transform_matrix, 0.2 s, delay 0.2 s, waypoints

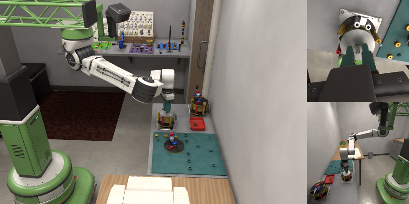R 751 168 111, 0 0 -100, 44 -90 0, 20. Base. Camera 784 -1064 897, -8 86 -51, 100 10 1
matrix: 0.896 0.444 0.000 0.751 0.444 -0.896 -0.001 0.168 -0.001 0.001 -1.000 0.111; gripper: 0.020
base: 0.000 0.000 0.000

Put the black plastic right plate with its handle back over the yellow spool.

matrix: 0.798 0.603 -0.001 0.765 0.603 -0.798 -0.001 0.130 -0.002 0.000 -1.000 0.161
